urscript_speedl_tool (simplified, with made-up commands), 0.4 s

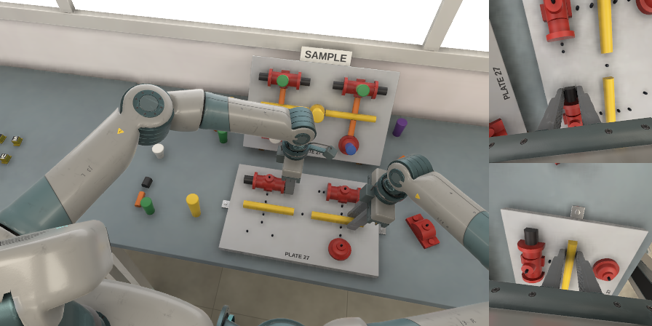R 267 930 445, -25 97 5, -20 0 -98, 24. L 108 932 557, 0 100 0, -20 0 -98, 28. Base. Camera 964, -2 83 56, 100 2 0

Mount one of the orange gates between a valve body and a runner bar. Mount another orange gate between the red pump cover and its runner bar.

right: speedl(in_tool([-0.030, -0.002, -0.106, 0.01, -0.01, 0.00]), a=5)
right: rq_move(206)
left: speedl(in_tool([-0.030, -0.014, -0.139, 0.01, -0.02, -0.11]), a=5)
left: rq_move(200)
set_base([0.000, 0.000, 0.000])
